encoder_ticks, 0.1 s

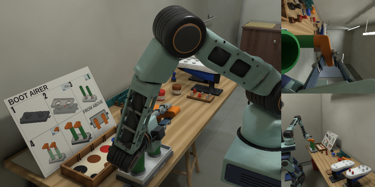R joints -56 53 -10 114 -44 94 60, 336 27 215, 6 -100 0, 25 1 97, 29. Torso joints 359. Base. Camera -39 795 663, 49 -77 -41, -85 -53 0
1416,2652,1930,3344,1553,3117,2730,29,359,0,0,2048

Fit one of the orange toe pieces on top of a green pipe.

1419,2644,1931,3349,1552,3111,2721,50,359,0,0,2048
